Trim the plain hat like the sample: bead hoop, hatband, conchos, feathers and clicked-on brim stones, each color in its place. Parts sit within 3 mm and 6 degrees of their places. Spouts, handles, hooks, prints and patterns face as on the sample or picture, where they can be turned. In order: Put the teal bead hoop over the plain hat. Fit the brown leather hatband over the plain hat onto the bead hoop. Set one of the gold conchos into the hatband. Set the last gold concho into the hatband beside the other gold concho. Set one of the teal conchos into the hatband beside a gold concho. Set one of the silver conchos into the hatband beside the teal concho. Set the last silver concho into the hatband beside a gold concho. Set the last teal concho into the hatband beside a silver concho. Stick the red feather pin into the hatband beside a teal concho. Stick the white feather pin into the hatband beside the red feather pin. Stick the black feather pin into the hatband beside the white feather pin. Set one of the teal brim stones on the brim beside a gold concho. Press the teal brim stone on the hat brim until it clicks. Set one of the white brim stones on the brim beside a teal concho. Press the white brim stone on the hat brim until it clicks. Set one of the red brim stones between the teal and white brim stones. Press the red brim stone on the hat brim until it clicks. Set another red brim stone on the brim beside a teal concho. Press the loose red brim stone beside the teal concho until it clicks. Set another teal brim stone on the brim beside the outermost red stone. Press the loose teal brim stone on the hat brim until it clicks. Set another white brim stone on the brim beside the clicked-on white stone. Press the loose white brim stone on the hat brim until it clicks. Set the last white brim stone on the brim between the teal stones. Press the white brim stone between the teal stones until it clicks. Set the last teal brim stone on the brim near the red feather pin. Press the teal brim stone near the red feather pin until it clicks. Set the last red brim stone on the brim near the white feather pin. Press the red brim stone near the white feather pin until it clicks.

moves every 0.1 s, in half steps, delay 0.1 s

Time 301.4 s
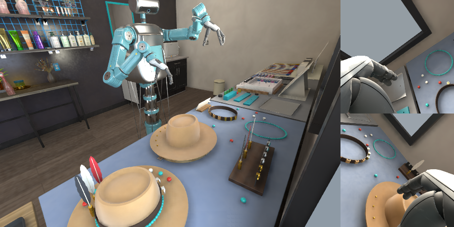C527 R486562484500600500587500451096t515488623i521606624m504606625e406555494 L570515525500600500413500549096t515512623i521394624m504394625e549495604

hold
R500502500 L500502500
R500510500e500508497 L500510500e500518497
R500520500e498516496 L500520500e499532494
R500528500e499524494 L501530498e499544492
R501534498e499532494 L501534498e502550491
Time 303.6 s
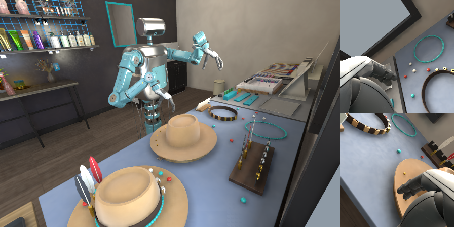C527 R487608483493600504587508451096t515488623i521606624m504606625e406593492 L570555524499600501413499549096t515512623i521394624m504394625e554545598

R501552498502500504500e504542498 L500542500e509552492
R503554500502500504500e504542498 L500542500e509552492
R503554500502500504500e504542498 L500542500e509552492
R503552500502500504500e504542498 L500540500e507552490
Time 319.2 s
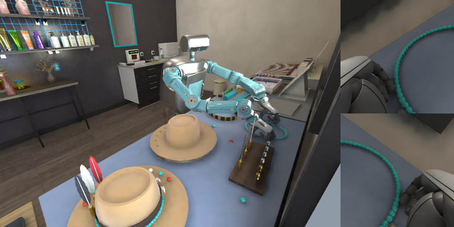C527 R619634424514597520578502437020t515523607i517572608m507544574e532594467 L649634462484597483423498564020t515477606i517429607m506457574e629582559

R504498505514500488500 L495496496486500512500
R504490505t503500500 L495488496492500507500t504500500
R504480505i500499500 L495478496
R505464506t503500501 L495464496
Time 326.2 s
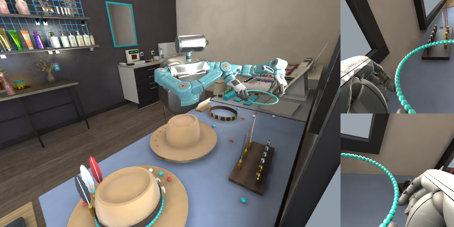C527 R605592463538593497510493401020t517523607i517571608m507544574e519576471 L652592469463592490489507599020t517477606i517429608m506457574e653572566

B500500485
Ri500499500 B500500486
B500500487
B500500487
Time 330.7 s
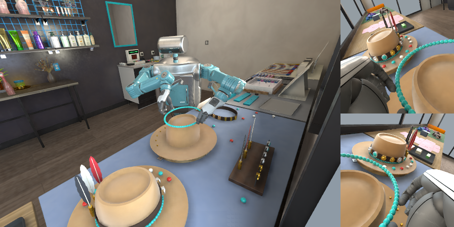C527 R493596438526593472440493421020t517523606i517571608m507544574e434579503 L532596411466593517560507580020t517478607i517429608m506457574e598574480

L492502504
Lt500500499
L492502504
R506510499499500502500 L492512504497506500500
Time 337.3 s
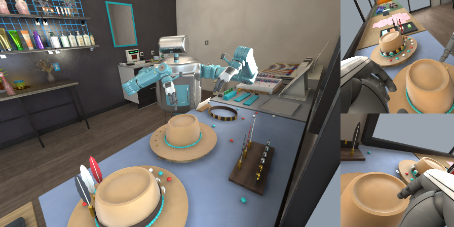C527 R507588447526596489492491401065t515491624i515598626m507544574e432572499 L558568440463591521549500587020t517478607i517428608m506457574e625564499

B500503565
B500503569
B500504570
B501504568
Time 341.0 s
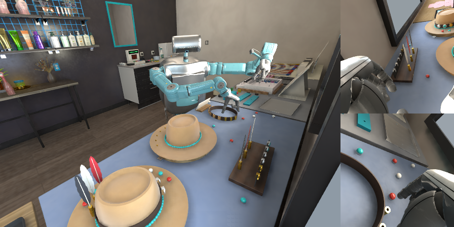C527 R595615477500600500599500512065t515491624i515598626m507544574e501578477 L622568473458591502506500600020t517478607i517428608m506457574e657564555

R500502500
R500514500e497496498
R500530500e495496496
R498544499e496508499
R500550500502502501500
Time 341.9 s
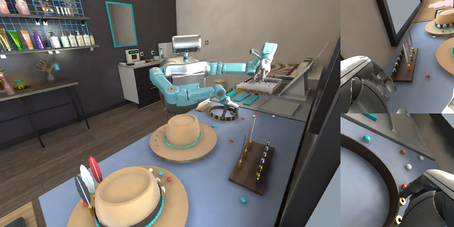C527 R595627477500600500599500511065t515491624i515598626m507544574e500582478 L622568473458591502506500600020t517478607i517428608m506457574e657564555

Ri500505498
Ri500506498
Rt500503500i500505498
Rt500505500i500503499
Rt500505500
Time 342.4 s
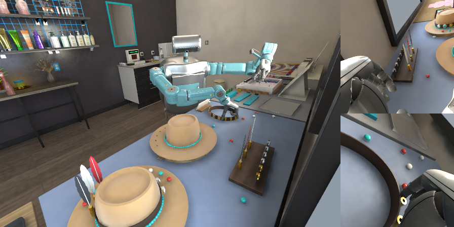C527 R595628477500600500599500511065t515492624i515600626m507544574e500583478 L622568473458591502506500600020t517478607i517428608m506457574e657564555

Rt500505500
Rt500506500
Rt500505500
Rt500506501i500496501
Rt500521501i500479503m500500497
Rt501537497i501463501
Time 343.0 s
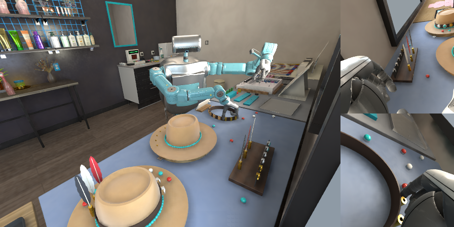C527 R595628477500600500599500511056t515500624i515599626m507544574e500583478 L622568473458591502506500600020t517478607i517428608m506457574e657564555

Rt502543494i502461499m500500497
R498500499t502545494i502466499m500500497
R498488499t502544494m500500497
R497472498i502468498m500500497
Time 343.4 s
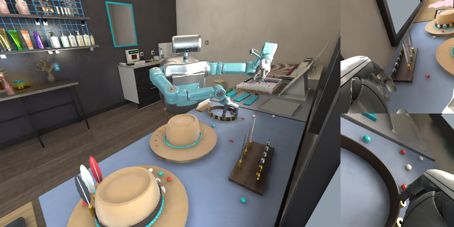C527 R595627477500600500599500511052t516500625i515589628m507544571e500582478 L622568473458591502506500600020t517478607i517428608m506457574e657564555

R484454491500504500500i502469498m500500497
R467442480502510501500
R444438465502520501500m500500497
R426438451503526500500t504541494i501468498m500500497e426468471
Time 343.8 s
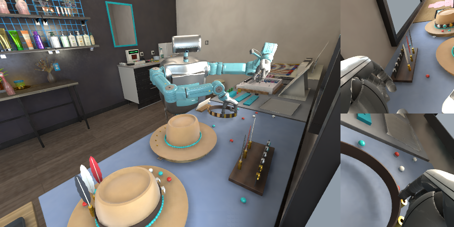C527 R591619475500600501600500508049t514503625i516589628m507544567e496579476 L622568473458590502506500600020t517478607i517428608m506457574e657565555

R416438446504530501500e417466474
R411436445504530501500t505540494i502466498m500501498e417466480
R410436444504530501500e418468485
R410436444504530501500e420468492
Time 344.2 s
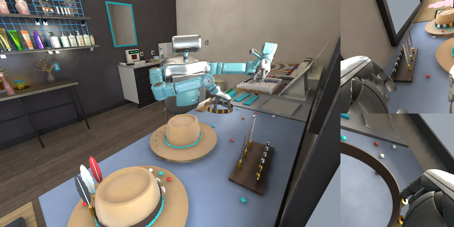C527 R574605464500600502599500487049t515504625i515590627m507544564e479572470 L622568473457590502506500600020t517478607i517428608m506457574e657565555

R410436444504532501500
R411436442503532500500
R408440443503532500500
R405446440503532500500
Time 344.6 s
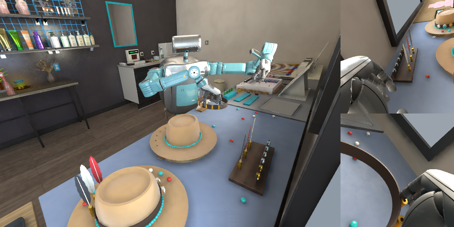C527 R555592452502600504593500464049t515504625i516590628m507545563e463565470 L622568473457590502506500600020t517478607i517428608m506457574e657564555

R402456438504532498500
R400466436504534498500e435482516
R396482436504536498500e431488521
R394494434503536500500e437496523
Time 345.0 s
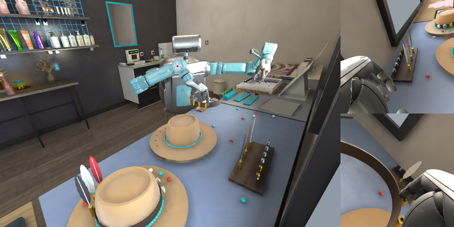C527 R534582439505600506582500443049t515504625i516590628m507545563e448561472 L622568473457590502506500600020t517478607i517428608m506457574e657565555

R395506433503536500500e442504524
R398518435504536498500
R400528439502534497500
R406530441501532498500
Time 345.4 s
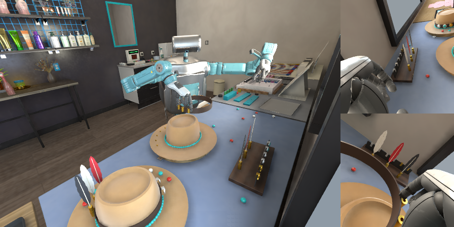C527 R511583425508599507564500423049t515504625i516590628m507545563e436562477 L622568473458590502506500600020t517478607i517428608m506457574e657565555

R419526451501528498500
R435522460501522498500
R455516470501516498500
R472512481500510500500
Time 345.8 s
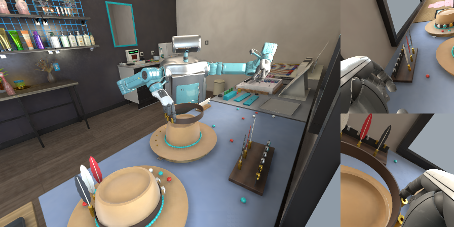C527 R494589415511599506546500411049t515504625i516590628m507545563e429565482 L622568473458591502506500600020t517478607i517428608m506457574e657565555

R486504492t505541494i501467498
R496500499500502500500
hold
hold
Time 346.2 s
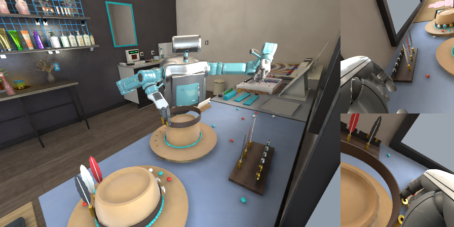C527 R490590412511599505542500409049t516504625i515591627m507545563e428565482 L622568473458591502506500600020t517478607i517428608m506457574e657565555

R502514501500498500500
R502530501
R502544501500498500500e492510507
R503552502500498500500
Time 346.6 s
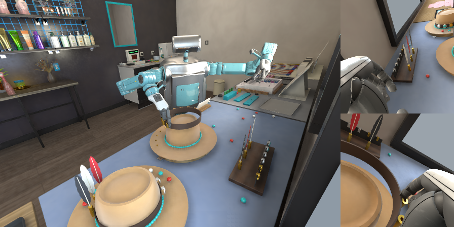C527 R490593412511599505543500410049t517504625i515591627m507545563e427567483 L622568473458591502506500600020t517478607i517428608m506457574e657565555

R502552501
R500552500
R500544500
R502538501t502540494
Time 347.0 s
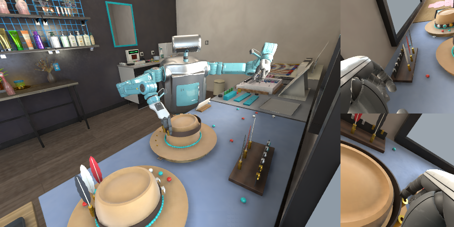C527 R490604412511599505543500410049t517504625i515591627m507545563e426570484 L622568473458591502506500600020t517478607i517428608m506457574e657564555

R500532500
R500532500
R500530500
R500528500
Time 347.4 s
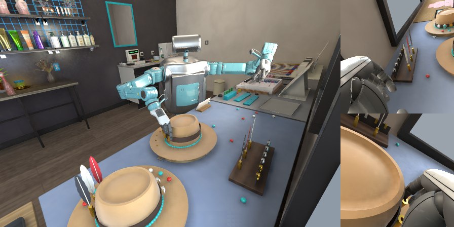C527 R490612412511599505543500410049t516504625i515591627m507545563e425573485 L622568473458591502506500600020t517478607i517428608m506457574e657564555

R500522500
R500518500
hold
hold
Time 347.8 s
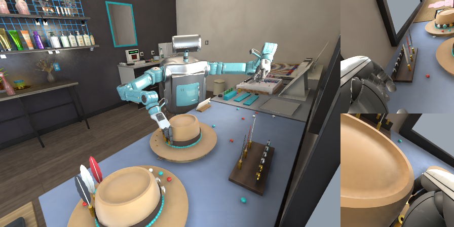C527 R490617412511599505543500410049t516504625i515591627m507545563e425575485 L622568473458591502506500600020t517478607i517428608m506457574e657564555

hold
R500504500t501530497i501474500
Rt500510500i500491501
Rt500499500i500501500
Rt500499500
Rt500499500i500501500
Rt500499500i500501500
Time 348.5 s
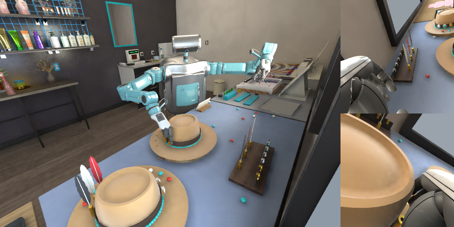C527 R491617412511599505543500410053t516501625i514594627m507545563e426575485 L622568473458591502506500600020t517478607i517428608m506457574e657564555

Rt500495500i500504499m500500502
Rt500491499i501507498m500499505
Rt500492499i501509497m500500506
Rt499496500i501511497m500500506
R500500500i501510496m500500505
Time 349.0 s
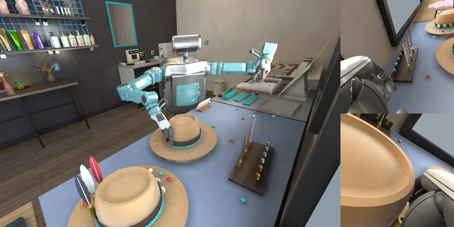C527 R490617412511599505543500410063t516493624i515599626m507544568e425575485 L622568473458591502506500600020t517478607i517428608m506457574e657564555

R495486496i500506498m500499504
R489472494i499500500m500499503
R483458492i499497501
R478450489i500496501
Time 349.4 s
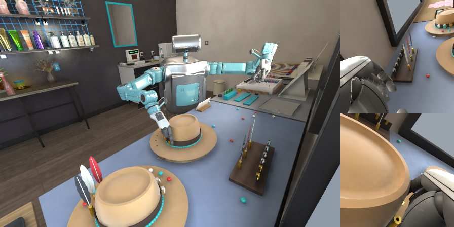C527 R489615412511599505543500410068t515492624i515606624m507543573e425574485 L622568473458591502506500600020t517478607i517428608m506457574e657564555

R480454487i500497501
R486468492
R494482495
hold
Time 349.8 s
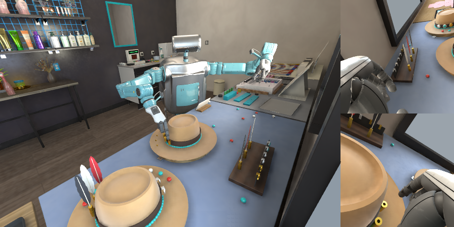C527 R486606410511599505543500410066t515492624i515602625m507543574e425571485 L622568473458591502506500600020t517478607i517428608m506457574e657564555

hold
R500500500
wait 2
Rt500498499i500502499
Rt500497499i500503499
Rt500496499i500504499
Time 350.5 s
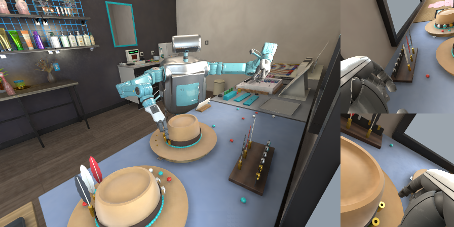C527 R485605410511599505543500410066t515491624i515602625m507543574e425571485 L622568473458591502506500600020t517478607i517428608m506457574e657564555

hold
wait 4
Lt501502504i499497506
Lt501510513i498486514
Lt502523516i498474515
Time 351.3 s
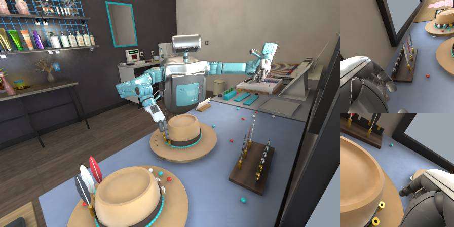C527 R485605410511599505543500410071t515488623i515604624m507543574e425571485 L622568473458591502506500600023t517479609i516426613m506457574e657564555

Lt498530511i500472508
Lt499523503i501483501
Lt498511499i501494499
Lt499504499
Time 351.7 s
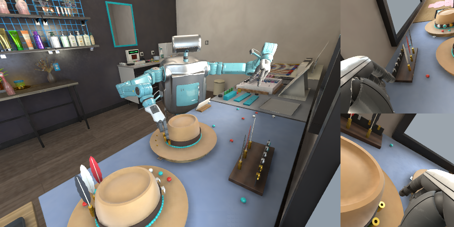C527 R485605410511599505543500410071t515488623i515604624m507543574e425571485 L622568473458591502506500600068t517510624i515396624m506457574e657564555

Li500497499
hold
hold
hold
R493496500500504500500t500502501i500496501 Lt500493501i500503501
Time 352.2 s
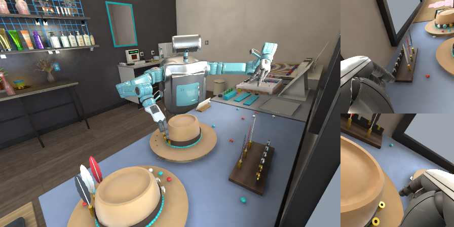C527 R485605410511599505543500410071t515488623i515604624m507543574e425571485 L622568473458591502506500600072t515512623i515395624m506457574e657564555

R481492498500512500500t500508501i500491501 Lt500487501i500508501
R468486499499524502500t500512501i500488500e480484513 Lt500485501i500512501
R456482499498532503500t500513501i500491499 Lt500487500i500510500
R444476498498540503500i500490491 Lt499487500i500507499
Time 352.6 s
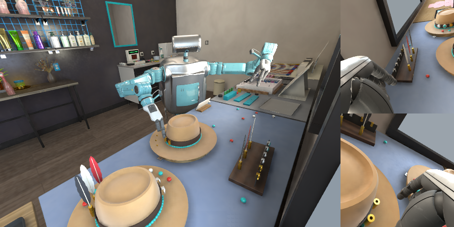C527 R481603409511599504535500406060t515494624i515594626m507543574e423569486 L622568473458591502506500600055t516500624i515404627m506457574e657564555

R434472498500548503500i500488483 Lt500486500i500508499
R430468497500552503500t500501497i501490484 Lt500487500i500511500
R428468495499552504500t500505493i501491491 Lt500490500i500512500
R427470497499554504500t501510486i502490498 Lt500498500i500512500
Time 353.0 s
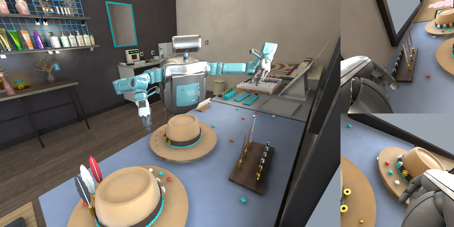C527 R468598409510600500502500400042t515504624i516578610m507543574e419566489 L622568473458591502506500600033t515484624i515416625m506457574e657565555

R427470497501554506500t501511484i502489500 Lt500499500i500505500
R428468495501554506500t501510488i501493500 Lt500498500i500505500
R428468495502554504500t500509494i500495500 Lt500501500i500502500
R428468495502552504500t501510498i500496500 Lt501493498i501510498m500500498
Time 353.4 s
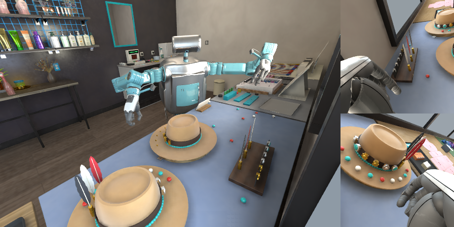C527 R452591408506600497463499407023t516517608i518566608m507543574e418564490 L622568473458591502506500600024t515480624i515426626m506457574e657565555

R426468494502552504500t501510500 Lt500498500i500501500m501500500
R428470495504554505500t501508500i500499500e518478486 Lt500494499i500506499m500500499
R428470495504554505500t500501499i501495498m500500499 Lt499502501i499497501m500500501
R431470495502552504500t500498500i500500499m499500500
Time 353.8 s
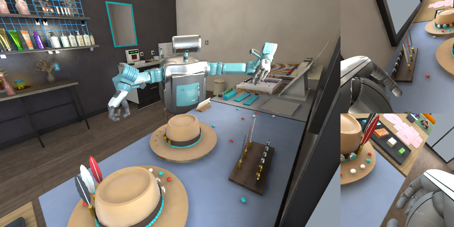C527 R436584407502600497430500429010t517529607i518563608m507543574e421560488 L622568473458591502506500600017t516476624i516431625m506457574e657564555

R432472494502548504500t500502500i500501500
R442476494502542504500t501505499i501497499m500500499 Lt500501500
R454480498503534502500t501501500i500501501m500500501
R468486499503524502500t500501500
